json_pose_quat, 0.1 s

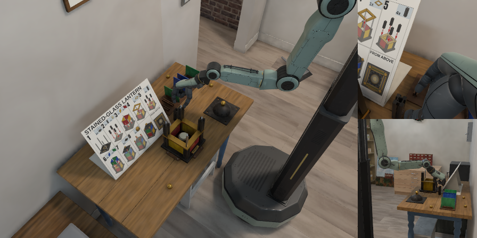R 554 268 111, -2 39 -92, 100 4 0, 23, tips 20 27 149, 20 86 150, 8 52 89, -14 48 79. Base. Camera -16 1113 1285, 34 -51 -79, -82 -57 1
{"arm": {"position": [0.554, 0.268, 0.111], "rotation": [0.145, -0.679, -0.706, -0.137], "gripper": 0.023, "thumb": [0.020, 0.027, 0.149], "index": [0.020, 0.086, 0.150], "middle": [0.008, 0.052, 0.089], "ring": [-0.014, 0.048, 0.079]}, "base": [0.000, 0.000, 0.000]}

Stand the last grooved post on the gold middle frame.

{"arm": {"position": [0.554, 0.271, 0.108], "thumb": [0.020, 0.026, 0.149], "index": [0.020, 0.087, 0.150], "middle": [0.008, 0.052, 0.090], "ring": [-0.014, 0.049, 0.078]}}
